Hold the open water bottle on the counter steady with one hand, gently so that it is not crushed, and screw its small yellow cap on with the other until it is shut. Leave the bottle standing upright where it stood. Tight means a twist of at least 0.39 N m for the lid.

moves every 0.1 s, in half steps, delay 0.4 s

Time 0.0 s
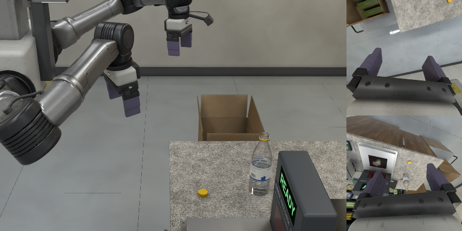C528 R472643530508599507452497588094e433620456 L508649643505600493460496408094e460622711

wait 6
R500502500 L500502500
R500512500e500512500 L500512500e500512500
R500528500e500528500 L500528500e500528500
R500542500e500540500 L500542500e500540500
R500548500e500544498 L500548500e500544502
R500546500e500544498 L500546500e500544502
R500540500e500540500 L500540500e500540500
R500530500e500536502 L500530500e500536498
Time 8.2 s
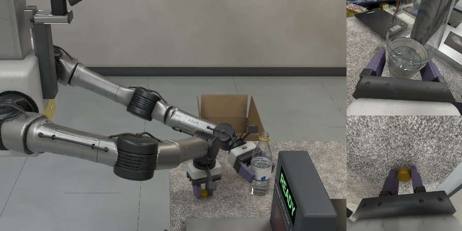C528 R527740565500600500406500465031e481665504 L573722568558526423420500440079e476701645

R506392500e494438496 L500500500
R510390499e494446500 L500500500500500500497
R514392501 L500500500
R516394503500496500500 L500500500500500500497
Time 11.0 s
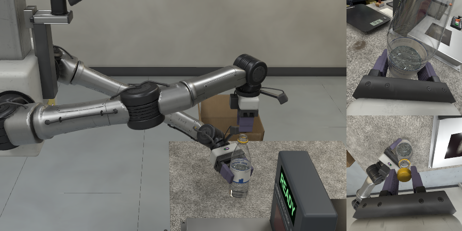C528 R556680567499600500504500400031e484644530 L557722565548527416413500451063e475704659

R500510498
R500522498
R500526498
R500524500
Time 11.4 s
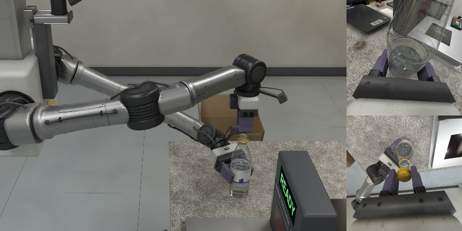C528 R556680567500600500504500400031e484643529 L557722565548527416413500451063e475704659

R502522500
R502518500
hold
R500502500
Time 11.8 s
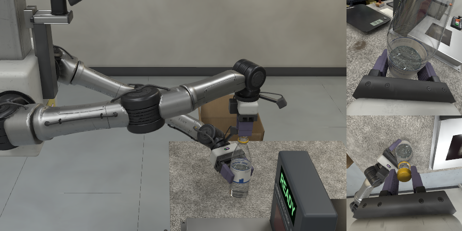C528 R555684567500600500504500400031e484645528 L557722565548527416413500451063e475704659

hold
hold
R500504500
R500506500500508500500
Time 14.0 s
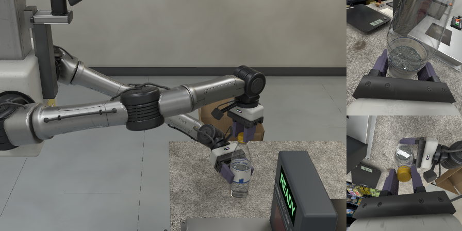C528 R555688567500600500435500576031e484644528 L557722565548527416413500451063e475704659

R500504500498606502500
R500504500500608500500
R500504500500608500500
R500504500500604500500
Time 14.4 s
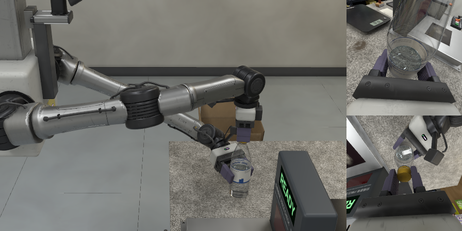C528 R555688567500600501511499599031e484643527 L557722565548527416413500451063e475704659

R500504500500586500500
R500504500500568500500
R500504502500552500500
R498504502500538502500
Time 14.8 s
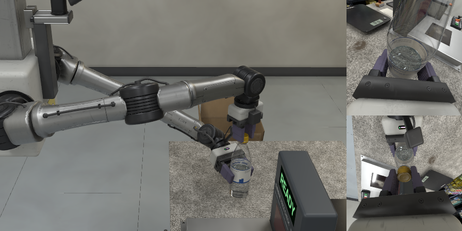C528 R555689567500600500586500551031e483641529 L557722565548527416413500451063e475704659

R498504502500520500500 L502500500500498500497
R500504502500506500500 L502502500500498500497
L502500500
hold
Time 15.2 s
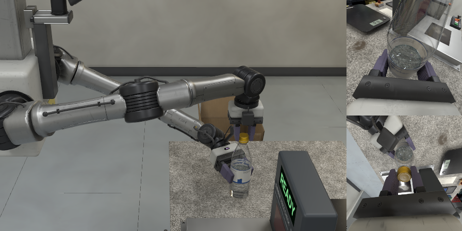C528 R556689567500600500600500501031e483640529 L557722565547527416413500451062e475704659

hold
hold
R500504500500512500500
R500504500500522500500
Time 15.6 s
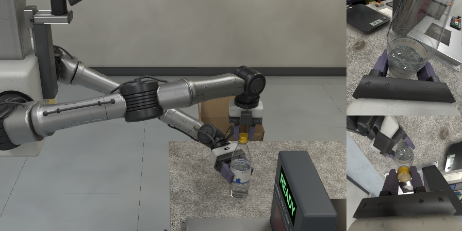C528 R556689567500600500600500492031e483640530 L557722565547527416413500451061e475704659

R500504500500516500500
R500504500500508500500
hold
R500504500
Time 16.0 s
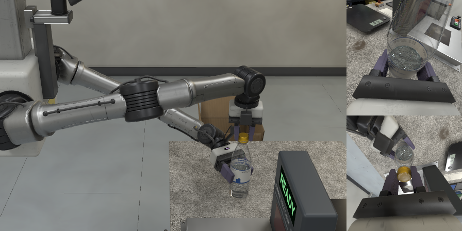C528 R556689567500600500599500489031e483640530 L557722565547527416413500451061e475704659

R500504500500504500500
R500504500500512500500
R500504500500518500500
R500504500500514500500
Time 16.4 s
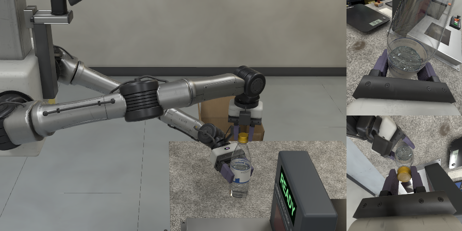C528 R555689567500600500599500483031e483640529 L557722565546527416412500452062e475704659

hold
hold
R502504498500502500515
hold
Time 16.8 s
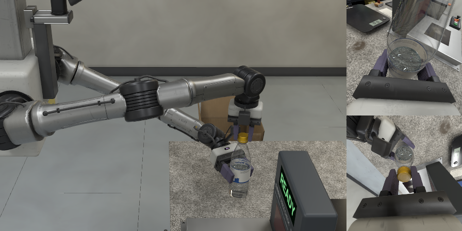C528 R555689567500600500598500479031e483640529 L557722565547527416412500452062e475704659

R500504500
hold
hold
hold
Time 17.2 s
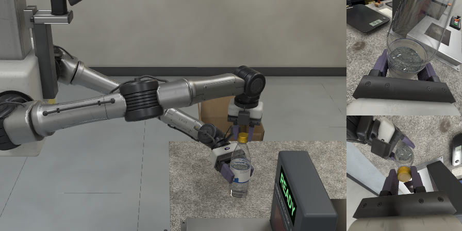C528 R555689567500600501597500475031e483640529 L557722565547527416413500452062e475704659

R500494500500500500504
R500476500500498500500
R500454500500496496505
R500446500501490484500
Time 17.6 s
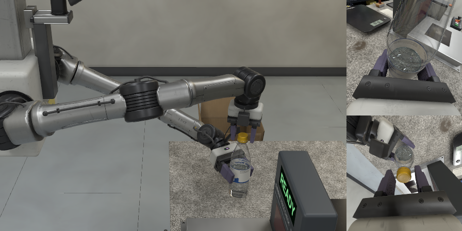C528 R555689567500600500597500474046e483640529 L557722565548527416413500450062e475704659

R498448498503486474504 L502500502
R492456496504482470500 L508494502500496500500
R484462497502480470505e469450438 L518486503500490500500
R474468493500480470500 L532484504500484498500
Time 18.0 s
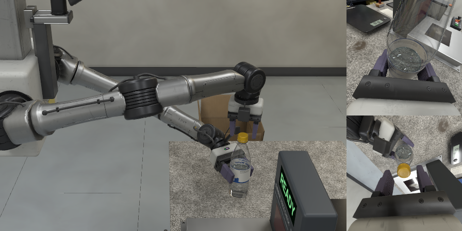C528 R555684567501600500597499476055e482637530 L557722565548527416413500450062e475704659

R462474492500482470504 L546490506500478500500
R443480487502484468500 L550496507500476500500
R429482486502486470500 L550498507500478500500
R429488488501492476500 L544504508500480500500
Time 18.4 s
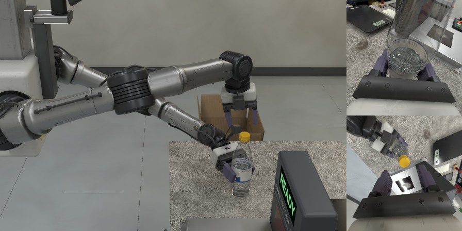C528 R553674567522597504597478489064e477627517 L559721565551527418415500447062e476702659

R443494491501496484500 L536508506500482500500
R468498494502498492500 L524510505500486500500
R490500497500500498503 L510510503
L504504500
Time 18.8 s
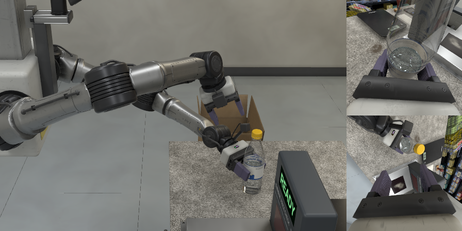C528 R544670565542590508591458499068e467617501 L568720567562527426424500436062e479696654

L502502502500500500522
hold
L500502500
hold
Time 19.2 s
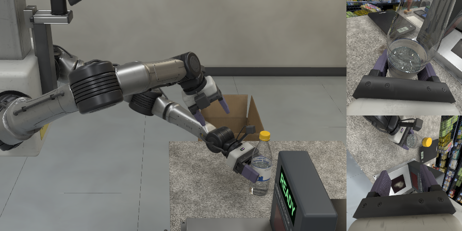C528 R534668563552585510585448501068e461614494 L574722568570527434431500427062e478697648

hold
hold
L496500502500500500510
L485498513
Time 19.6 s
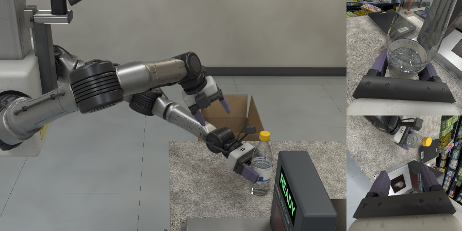C528 R534668563551585510586448501071e461614495 L574722568570527434431500427066e478697648

L469494528
L456486542506500506500
R500500502 L449480553513500513500e484520581
L447474553517500517500e494496578
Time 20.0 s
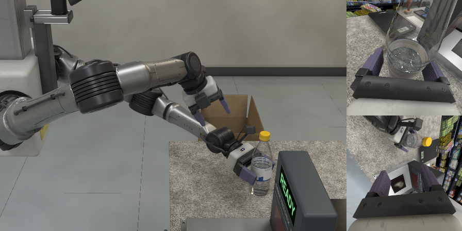C528 R534668563551585510586448501071e461614495 L574722568570527434431500427093e478698649

L448472549519500521500
L448468545521502523500
L450466543521502523500
L460470536517502519500
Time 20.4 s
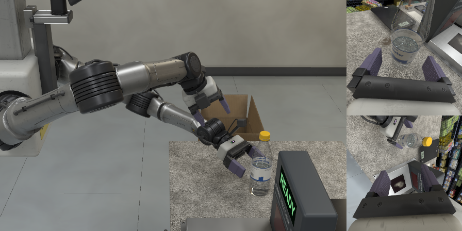C528 R534668563551585510586448501071e461614495 L565719577569534436432500427094e474706662

L469476526513502515500
L483486513509500510500
hold
hold
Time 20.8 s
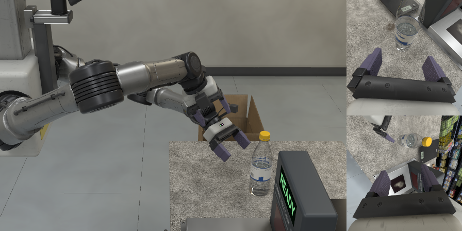C528 R534668563551585510586448501071e462614495 L554712587562553442432500427094e474700676

hold
hold
hold
hold
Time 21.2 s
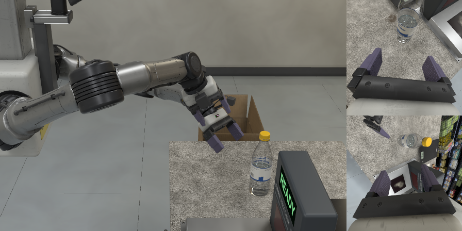C528 R534668563551585510586448501071e462614495 L550709591558561446432500427094e474696680

hold
hold
hold
hold
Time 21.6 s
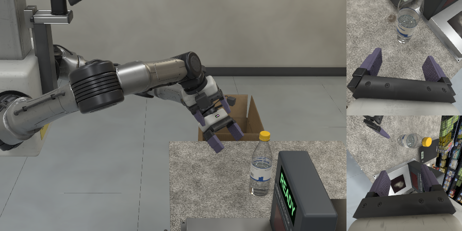C528 R534668563551585510586448501071e462614495 L550709591558561446432500427094e474696680

hold
hold
hold
hold
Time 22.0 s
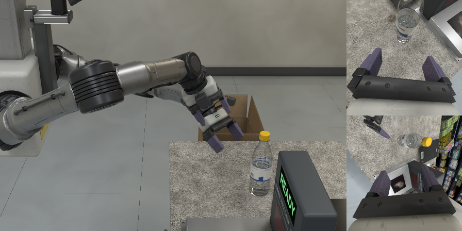C528 R534668563551585510586448501071e462614495 L550709591558561446432500427094e474696680

done
